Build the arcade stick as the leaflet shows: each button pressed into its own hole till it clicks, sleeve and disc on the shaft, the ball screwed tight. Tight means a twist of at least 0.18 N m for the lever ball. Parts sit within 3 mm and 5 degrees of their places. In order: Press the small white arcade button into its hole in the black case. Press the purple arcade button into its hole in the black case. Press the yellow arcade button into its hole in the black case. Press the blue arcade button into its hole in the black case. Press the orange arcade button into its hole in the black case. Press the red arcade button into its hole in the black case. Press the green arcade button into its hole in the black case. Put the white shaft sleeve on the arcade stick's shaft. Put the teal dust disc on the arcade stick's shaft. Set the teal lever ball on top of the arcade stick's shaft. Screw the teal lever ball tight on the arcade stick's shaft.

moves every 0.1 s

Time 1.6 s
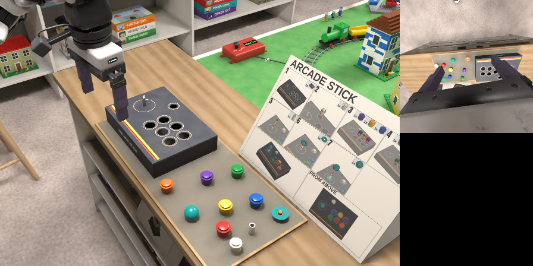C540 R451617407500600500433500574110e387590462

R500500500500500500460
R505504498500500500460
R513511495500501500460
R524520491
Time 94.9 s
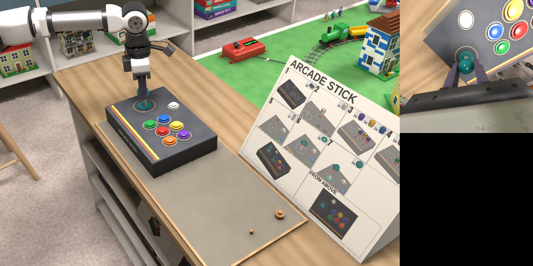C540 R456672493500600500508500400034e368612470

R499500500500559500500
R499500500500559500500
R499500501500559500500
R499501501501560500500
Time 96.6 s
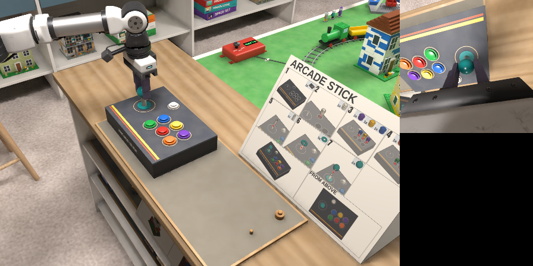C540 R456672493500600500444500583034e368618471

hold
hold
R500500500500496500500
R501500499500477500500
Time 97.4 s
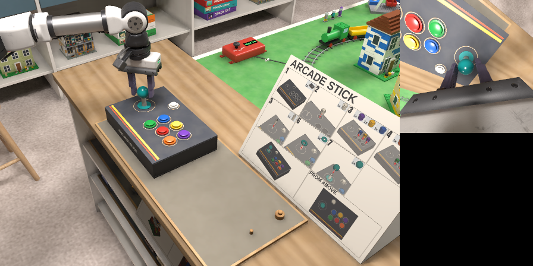C540 R456672494500600500401500514042e368616470

R500500500500441500500
R500500500500441500500
R500500500500441500500
R500500500500441500500
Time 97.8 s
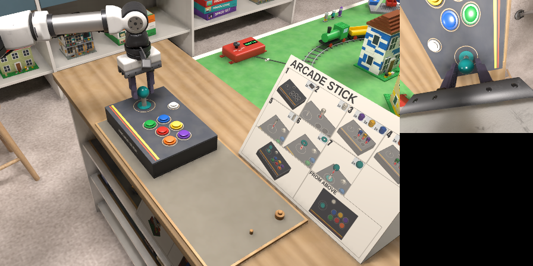C540 R456672493500600500423500436042e368615470

R500500500500440500500
R500500500500440499500
R500499500500441499500
R500500500500441500500
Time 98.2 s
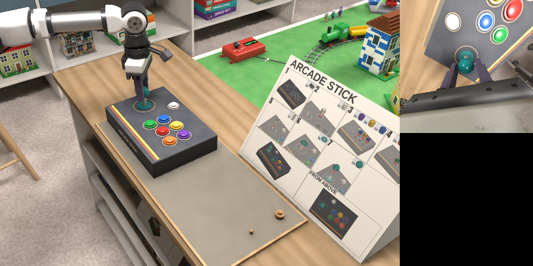C540 R456672493500600500486500401042e367612470

R501500500500441500500
R501500500500441500500
R500500500500441500500e500496499
R499500500500441500500
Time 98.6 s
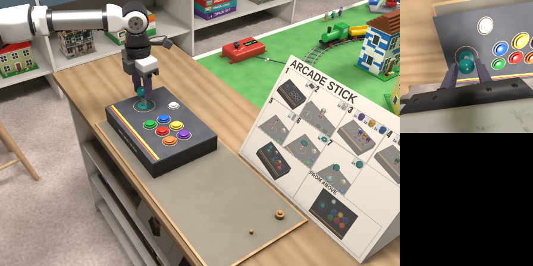C540 R456672493500600500572500430042e368609469

R500500500500441500500
R500499500500441500500
R500500500500441500500
R500500500500440500500
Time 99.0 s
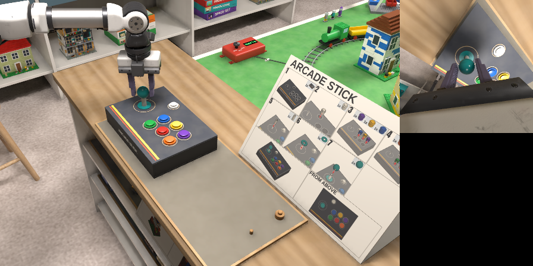C540 R455672494499600500600501506042e368606469

R501500500500440499500
R500500500500441500500
R500500500500441500500e501493498
R501499500500441500500
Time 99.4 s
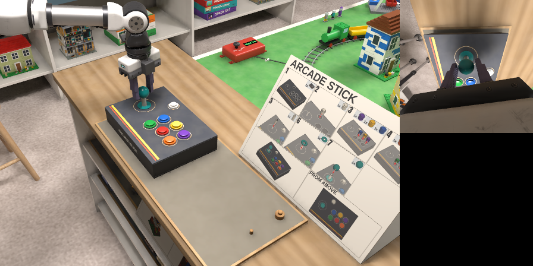C540 R456672494500600500562500579042e369603468

R500500500500445500500
R500500500500464500500
hold
hold
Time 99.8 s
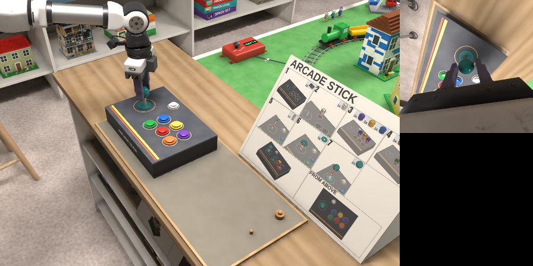C540 R456672494500600500524500597042e370600467

R500500500500500500460
hold
hold
hold
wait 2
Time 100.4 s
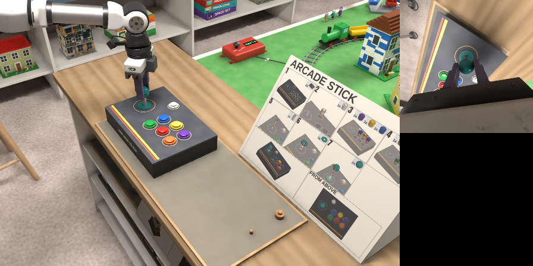C540 R456672493500600500524500597033e370600467

R500500500500504500500
R500500500500523500500
R500500500500545500500
R500500500500557500500
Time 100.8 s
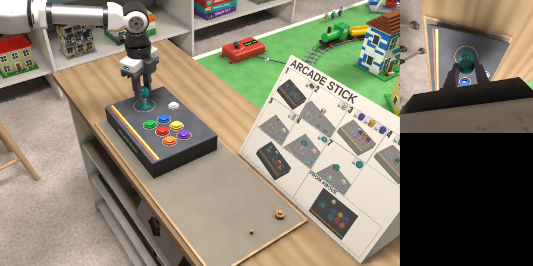C540 R456672493500600500561500579033e369602468

R500500500500559500500
R500500501500559500500
R500501501500559500500
R500501501500559500500
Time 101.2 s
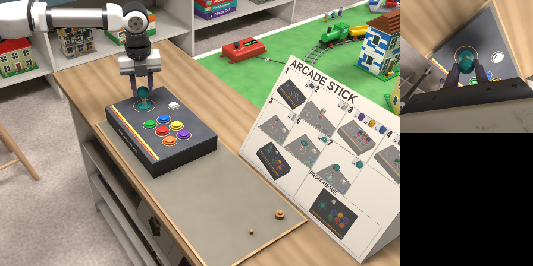C540 R456672493500600500600500508033e369606469

R500501501500559500500
R500501501500559500500
R500501501500559500500
R500501501501559500500
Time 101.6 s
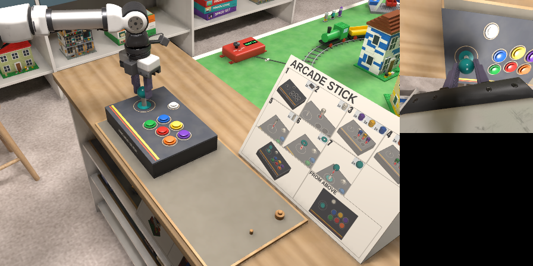C540 R456672493500600500573500431033e368609469

R500501501501559500500
R500501501500560500500
R500501501500560500500
R500501501500559500500
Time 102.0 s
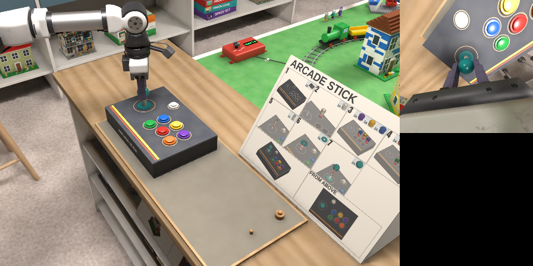C540 R456672493500600500497500400033e368612470

R500501500501559500500
R500501500501559500500
R500501500500559500500
R500501500500559500500
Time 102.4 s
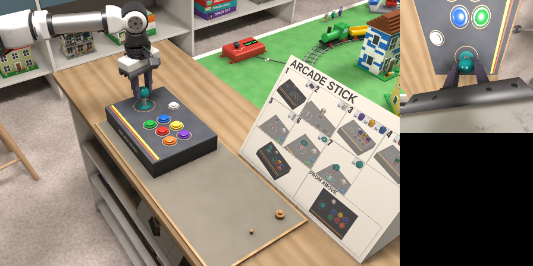C540 R456672494500600500424500435033e368614470

R500501500500560500500
R500501500500560500500
R499501500500559500500
R499501500500559500500
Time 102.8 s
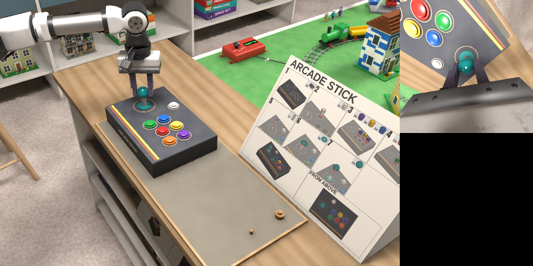C540 R456672494500600500401500513033e368616470

R499501500500559500500
R499501500500559500500
R499501500500556500500
R499501500500536500500
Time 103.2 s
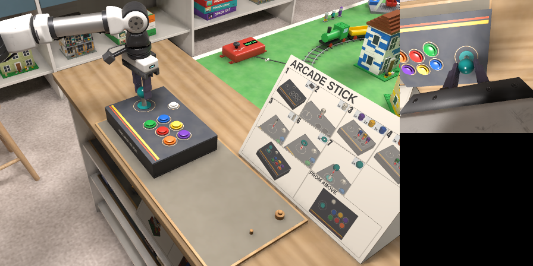C540 R456672494500600500440500580033e368617471

R499501500500515500500
hold
hold
R499501500500499500514
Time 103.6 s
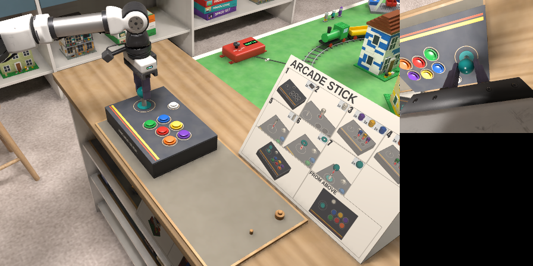C540 R456672493500600500444500583033e368618471

R499501500500499500508
hold
hold
hold
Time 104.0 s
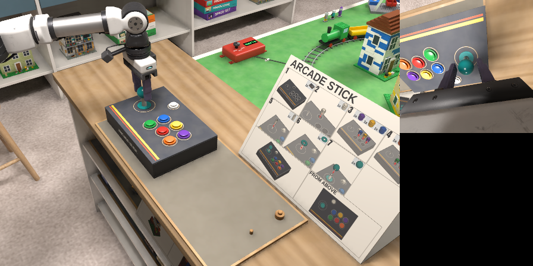C540 R456672494500600500444500583043e368618471

hold
R500500500500496500500
R500500500500477500500
R500500500500455500500
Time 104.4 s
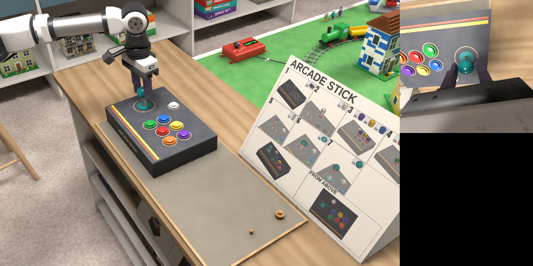C540 R456672493500600500428500569041e368617471

R500500500500443500500
R500500500500441500500e500499500
R500500500500441500500
R500500500500441500500
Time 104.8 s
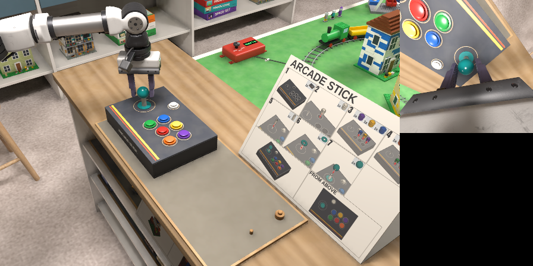C540 R456673494500600500400500493041e368617470

R500499500500441500500
R500499500500441500500
R500500500500441500500
R500501500500441500500
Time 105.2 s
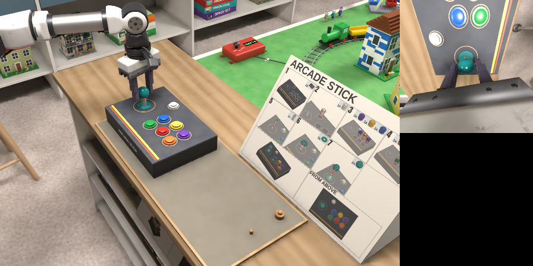C540 R456672494500600500438500422041e368614470

R500500500500441499500
R500500500500441500500
R500500500500440500500e501498500
R501500500500440500500
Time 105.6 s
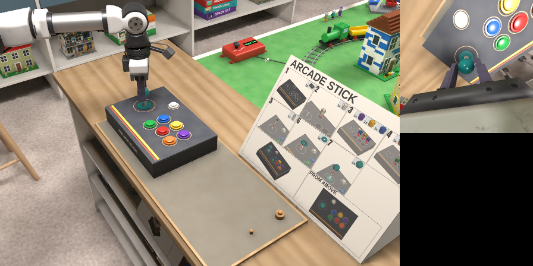C540 R456672493500600500517500401041e368612470

R500500500500441500500
R500500500500441500500
R500500500500441500500
R500500500500441500500
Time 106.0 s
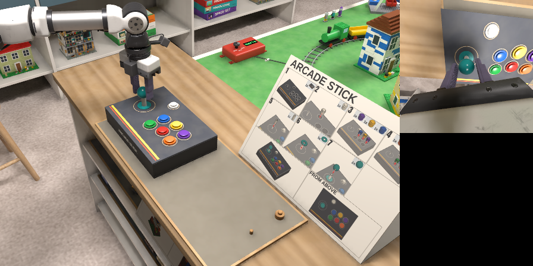C540 R456673493500600500585500447041e368610470

R500500500500441500500
R500499500500441500500
R500499500500441500500
R500500500500441500500
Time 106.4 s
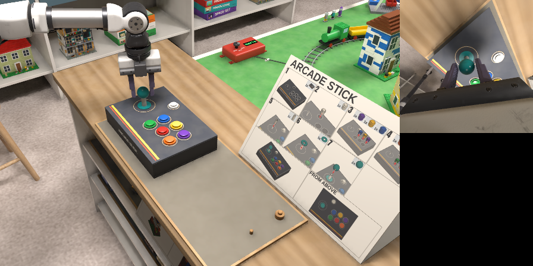C540 R456672494500600500596500527041e368606469

R501500500500441500500
R500500500500440500500
R500500500500440500500e501493498
R500500500500445500500
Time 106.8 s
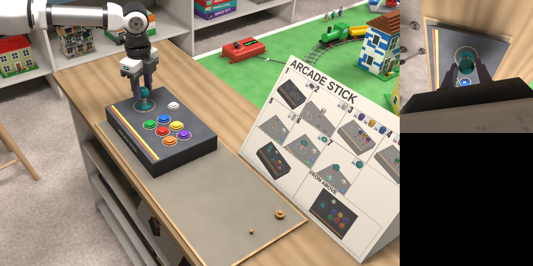C540 R455673494500600500544500590041e369602468

R500500500500464500500
hold
hold
R500500500500500500460
hold
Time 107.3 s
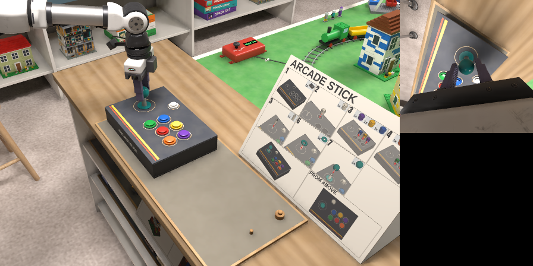C540 R456672494500600500524500597041e369601467

hold
hold
hold
hold
R500500500500504500500
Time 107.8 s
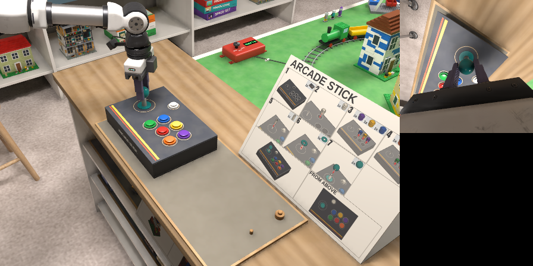C540 R456672494500600500524500597033e369601467

R500500500500524500500
R500500500500545500500
R500500500500556500500
R500500500500559500500
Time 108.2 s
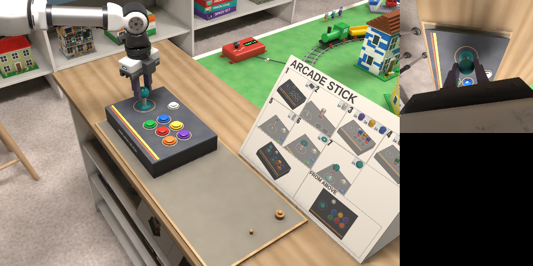C540 R456672494500600500561500579033e369604468

R500500500500559500500
R500500500500559500500
R500500500500559500500
R500500500500560500500
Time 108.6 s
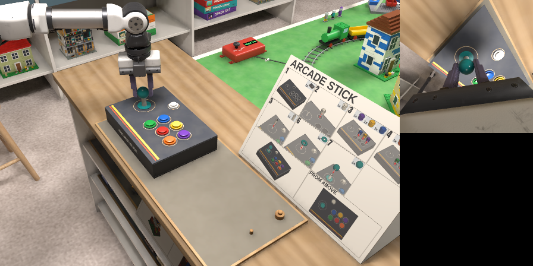C540 R456672494500600500600500498033e368607469

R500500500500560500500
R500500500500559500500
R500501500500559500500
R499501500501559500500
